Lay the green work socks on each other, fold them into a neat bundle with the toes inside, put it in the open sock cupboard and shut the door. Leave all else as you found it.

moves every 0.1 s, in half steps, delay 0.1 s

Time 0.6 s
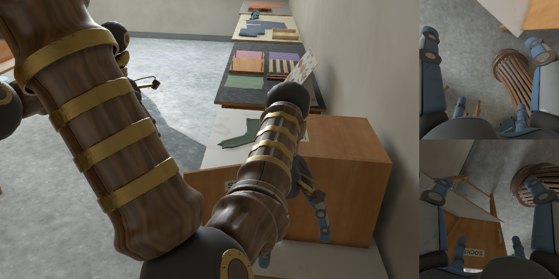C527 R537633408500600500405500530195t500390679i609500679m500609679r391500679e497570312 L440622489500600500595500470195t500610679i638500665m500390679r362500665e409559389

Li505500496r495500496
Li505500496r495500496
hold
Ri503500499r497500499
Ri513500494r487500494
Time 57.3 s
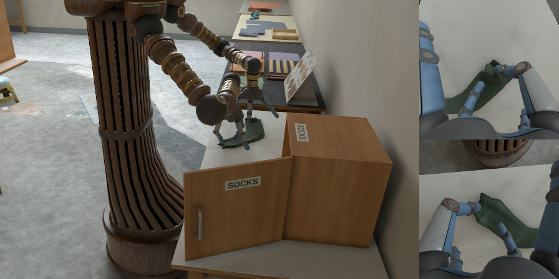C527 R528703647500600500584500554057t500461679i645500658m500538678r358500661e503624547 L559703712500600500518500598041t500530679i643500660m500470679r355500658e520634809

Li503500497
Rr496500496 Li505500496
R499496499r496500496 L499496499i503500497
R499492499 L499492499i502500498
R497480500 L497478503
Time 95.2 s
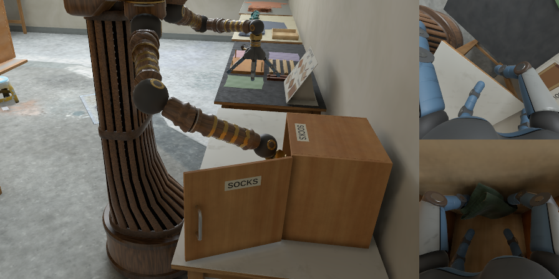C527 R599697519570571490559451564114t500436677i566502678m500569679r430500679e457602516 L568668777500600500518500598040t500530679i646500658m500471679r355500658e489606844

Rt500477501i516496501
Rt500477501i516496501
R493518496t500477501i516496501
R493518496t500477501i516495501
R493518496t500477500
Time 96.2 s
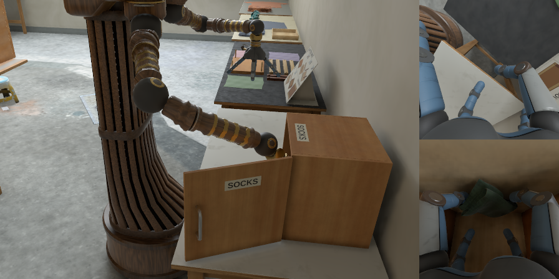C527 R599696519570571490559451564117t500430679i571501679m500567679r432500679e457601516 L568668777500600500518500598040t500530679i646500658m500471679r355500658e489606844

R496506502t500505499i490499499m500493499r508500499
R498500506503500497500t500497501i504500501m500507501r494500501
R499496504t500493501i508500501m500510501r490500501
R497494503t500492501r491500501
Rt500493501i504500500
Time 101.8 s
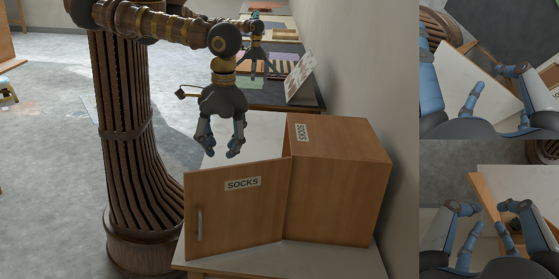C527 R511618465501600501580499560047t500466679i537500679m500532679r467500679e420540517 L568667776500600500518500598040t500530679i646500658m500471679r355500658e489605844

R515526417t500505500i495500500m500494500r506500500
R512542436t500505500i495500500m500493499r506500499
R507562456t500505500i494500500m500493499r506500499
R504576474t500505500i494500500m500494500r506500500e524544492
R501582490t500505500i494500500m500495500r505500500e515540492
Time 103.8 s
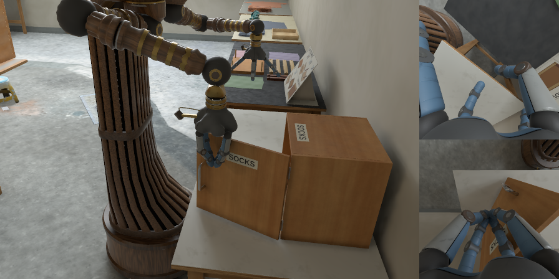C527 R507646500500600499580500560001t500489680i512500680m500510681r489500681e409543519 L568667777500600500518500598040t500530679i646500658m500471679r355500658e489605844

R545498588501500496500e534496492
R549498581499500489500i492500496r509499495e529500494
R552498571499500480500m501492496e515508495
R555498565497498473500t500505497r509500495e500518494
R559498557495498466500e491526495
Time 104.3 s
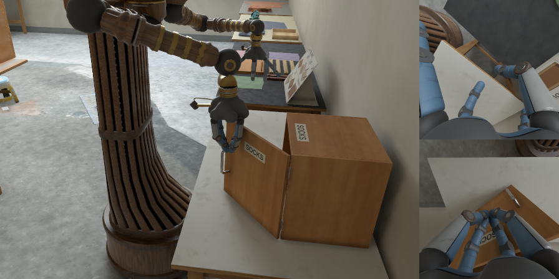C527 R522646524511599498580492560001t500489680i512499681m501510681r489500681e416543517 L568668777500600500518500598040t500530679i646500658m500471679r355500658e489605844

R561500552496500462500e487534494
R562500545496500462500i492500496r508500495
R562498536495500463500t500505497i493499496m501493496
R557498529497500468500
R552500522497500470500
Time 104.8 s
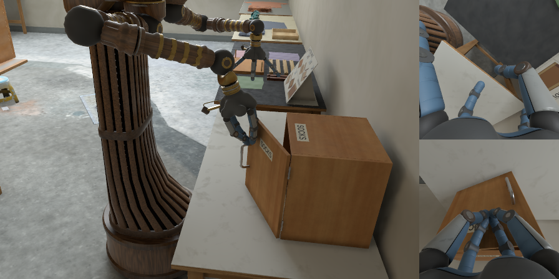C527 R539645535540592494574472561001t500489680i512499681m501510681r489500681e414551516 L568667777500600500518500598040t500530679i646500658m500471679r355500658e489605844

R546500517497500476500t500505497m502494496r508499496
R542500513498500482500
R535498509498500490500t500505497e525524493
R530498508498500496500m501494496e531510493
R527498505500500497500t500505497i493499496r507500496e529508494
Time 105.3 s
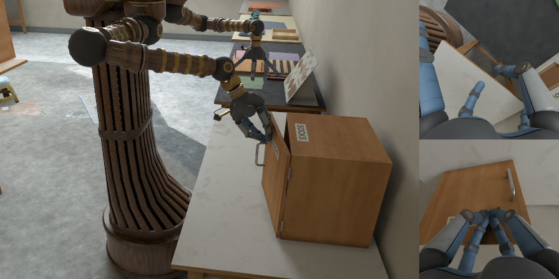C527 R553645539556582492568460562001t500488680i512498680m501509680r489499681e418564513 L568667777500600500518500598040t500530679i646500658m500471679r355500658e489605844

R526500504
R521498503i494499496m501495497
R519498503t500505497
R514498502t500504497m500495497
R507498501r506500496
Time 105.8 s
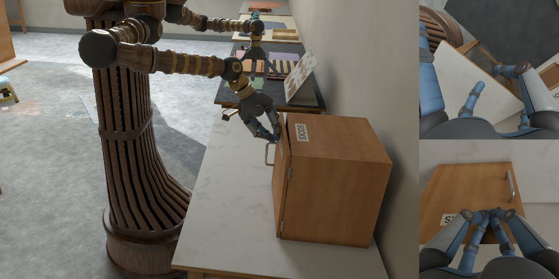C527 R560645540557582493567459562002t500488679i513498680m501510679r489499680e423565512 L568668777500600500518500598040t500530679i646500658m500471679r355500658e489605844

hold
hold
Rm501495497
hold
Rt500495499i504499499m501508499r494501499
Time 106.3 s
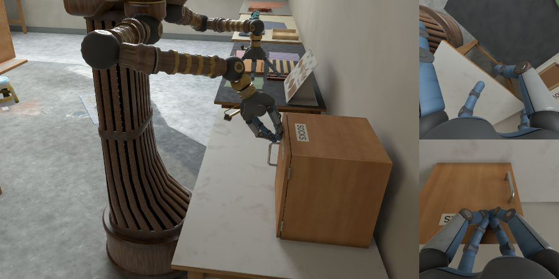C527 R561645540557582492567459562002t500488679i512498680m501510679r489499680e424565512 L568667777500600500518500598040t500530679i646500658m500471679r355500658e489605844

R490498502499500501500t500489500i510499500m501513500r488501500
R479494503499500504500t500484500i515499500m501518500r483500500
R463490505500500508500t500484500i517500500m500518501r482500500
R448488507502500513500t500486500i516501500m499517501r484500500
R437486508502500515500m499510500e474450509
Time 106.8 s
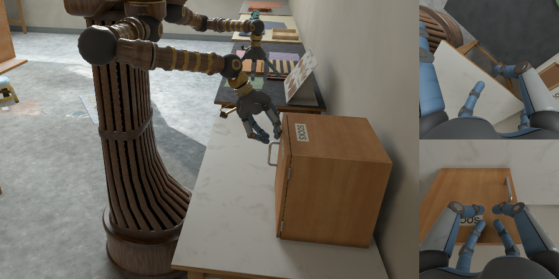C527 R555644541553584492569462562039t500470678i528497678m502529678r471500679e422562513 L568668777500600500518500598040t500530679i646500658m500471679r355500658e489605844

R431484508502500515500m499505500r495500500e472442513
R435484509502500515500t500499500i502501500r499500500e475450513
R444486509502500515500t500501500i500501500
R458490505502500513500m499500500
R473494503502500507500i499501500r501500500
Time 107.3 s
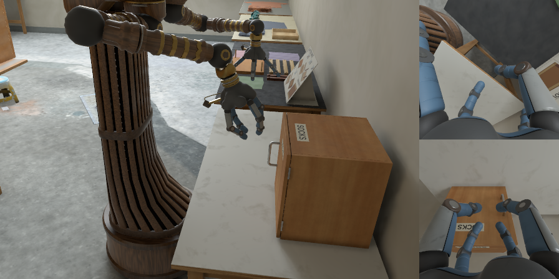C527 R538641544540591494574471561052t500464679i536499679m501536679r464500679e414549516 L568668777500600500518500598040t500530679i646500658m500471679r355500658e489605844

R487498502m500499500
R494498500i499501500m500499500r501500500
hold
hold
hold
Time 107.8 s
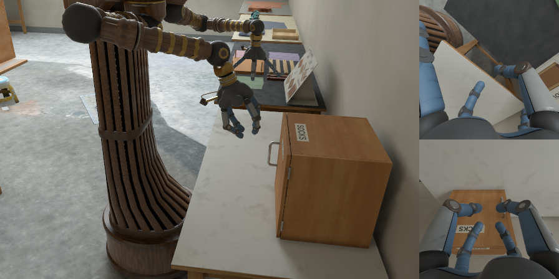C527 R536640544539592494574472561051t500465679i535500679m500535679r465500679e413548517 L568668777500600500518500598040t500530679i646500658m500471679r355500658e489605844

hold
hold
hold
hold
hold
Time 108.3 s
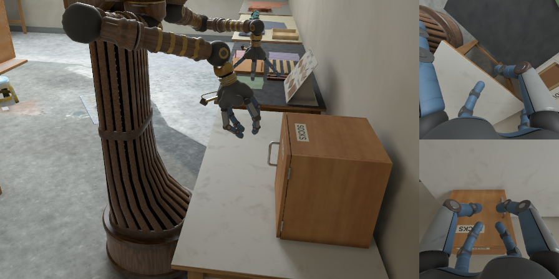C527 R536640544539592494574472561051t500465679i535500679m500535679r465500679e413548517 L568668777500600500518500598040t500530679i646500658m500471679r355500658e489605844

done
